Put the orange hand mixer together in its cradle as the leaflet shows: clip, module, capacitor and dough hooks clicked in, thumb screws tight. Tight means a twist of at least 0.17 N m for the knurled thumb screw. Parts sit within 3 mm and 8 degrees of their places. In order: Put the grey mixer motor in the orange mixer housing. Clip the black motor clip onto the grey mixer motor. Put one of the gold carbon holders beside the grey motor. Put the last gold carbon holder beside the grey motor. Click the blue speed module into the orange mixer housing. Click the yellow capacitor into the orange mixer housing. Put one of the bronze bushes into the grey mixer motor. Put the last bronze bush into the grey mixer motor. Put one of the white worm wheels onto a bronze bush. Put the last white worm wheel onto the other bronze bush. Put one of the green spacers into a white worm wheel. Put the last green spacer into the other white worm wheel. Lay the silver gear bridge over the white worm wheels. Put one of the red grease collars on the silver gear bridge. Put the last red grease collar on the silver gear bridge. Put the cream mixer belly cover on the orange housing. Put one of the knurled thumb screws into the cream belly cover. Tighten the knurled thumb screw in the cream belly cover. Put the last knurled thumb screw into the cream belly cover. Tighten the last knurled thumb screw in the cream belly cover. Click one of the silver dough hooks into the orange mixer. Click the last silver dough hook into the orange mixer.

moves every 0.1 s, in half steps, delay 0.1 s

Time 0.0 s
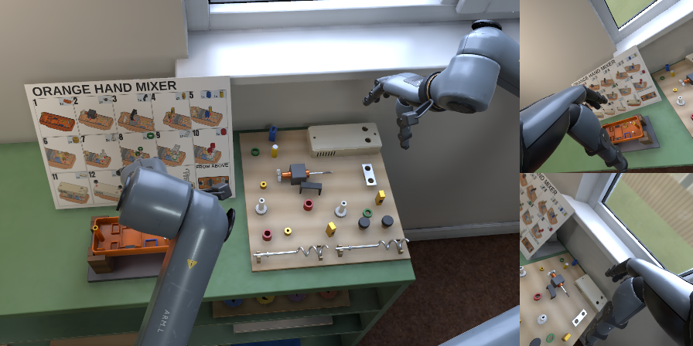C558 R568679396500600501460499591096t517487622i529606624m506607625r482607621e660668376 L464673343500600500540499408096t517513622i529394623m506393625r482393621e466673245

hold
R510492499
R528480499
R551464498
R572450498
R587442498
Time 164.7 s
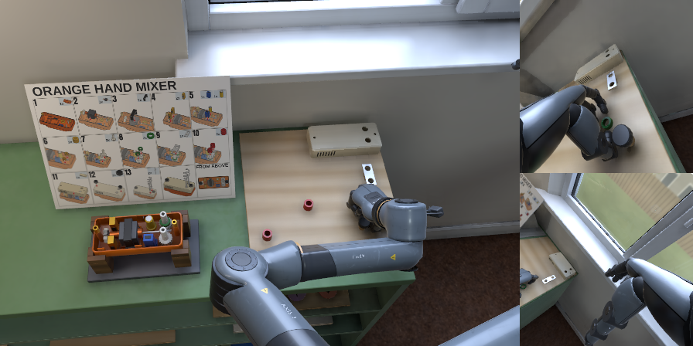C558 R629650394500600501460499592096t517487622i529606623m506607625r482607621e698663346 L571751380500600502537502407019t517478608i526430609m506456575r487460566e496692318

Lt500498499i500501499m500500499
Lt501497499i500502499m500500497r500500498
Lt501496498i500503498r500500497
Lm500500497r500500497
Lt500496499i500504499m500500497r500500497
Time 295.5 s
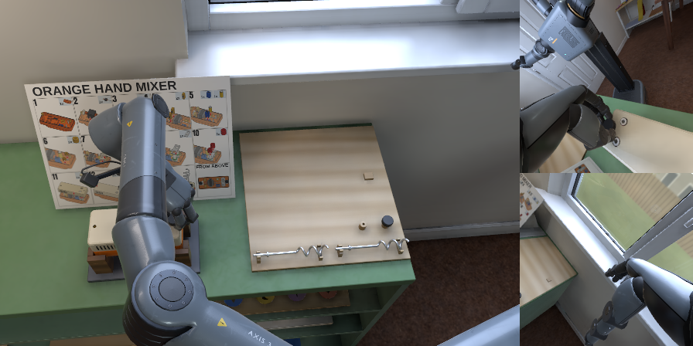C558 R629650394500600501460499592096t517487622i529606623m506607625r482607621e698663346 L463715359501600501421501561016t517470623i525437625m506438624r486458557e474651296

hold
L500500500500502503500
hold
Lt502481494i499511497m500507497
Lt501491498i500505499m500503499
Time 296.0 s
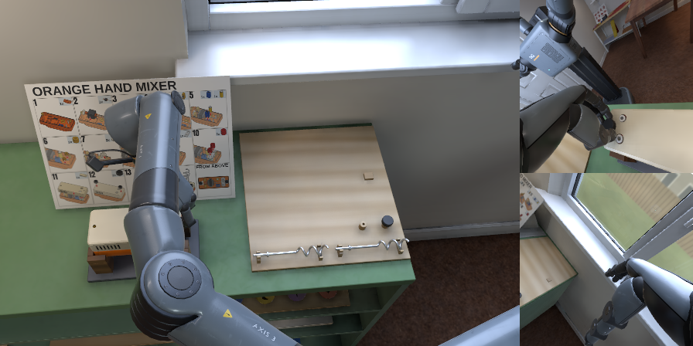C558 R629650394500600501460499592096t517487622i529606623m506607625r482607621e698663346 L463715359501600500432500573016t517470623i525437625m506438624r486458557e476650298

Lt500501500i500500499m500500501
Li500499500m500499500
Lt500501500i500498500m500498500
Lt500502500i500498500m500498499
Lt500503500i500497500m500497500
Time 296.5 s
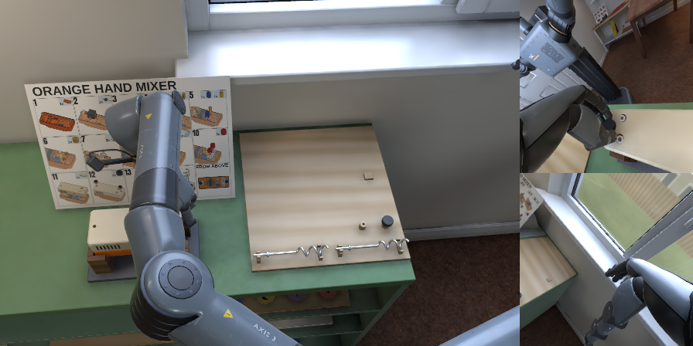C558 R629650394500600501460499592096t517487622i529606623m506607625r482607621e698663346 L463715359500600500432500573020t517472624i525435625m506436625r486458557e476650298

Lt500506500i501494500m500494500r500501504
Lt500506500r500502506
Lt500506500r500502507
Lt500506500i500499500r500501505
L497500500500470500500i500501500r500500504
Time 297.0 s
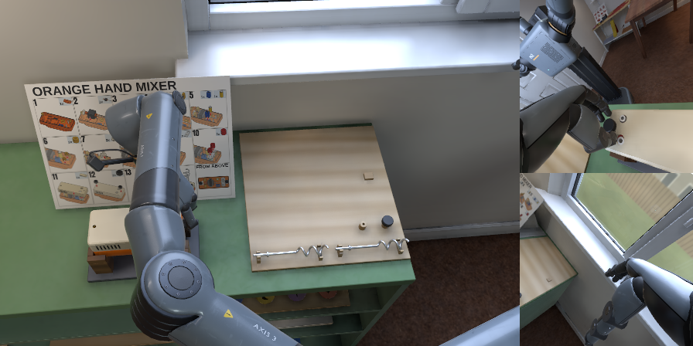C558 R629650394500600501460499592096t517487622i529606623m506607625r482607621e698663346 L463714359500600500432500573030t517476623i526429625m506430624r487460562e476650298

L497498500500426500500
L497498497500396500500t500501501e475488442
L500496497502388499500t500498500
L500494497502386499500t500497500
L503494497502388499500e481474397
